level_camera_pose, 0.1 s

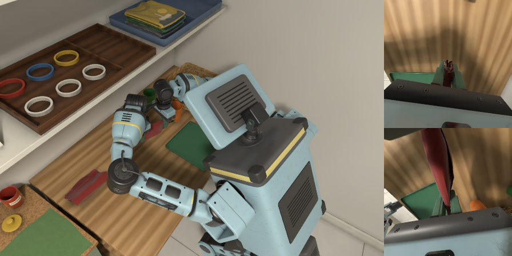R -69 913 843, 1 100 -1, -68 1 74, 12. L -169 913 755, 0 100 0, -68 0 73, 18. Base. Camera 1867, 5 74 67, 100 -7 0
R483728461501600499432501574012 L458728439500600500432500573018 B500500500

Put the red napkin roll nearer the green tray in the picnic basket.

R483728461500600499433501574010 L458728439500600500432500573016 B501499493
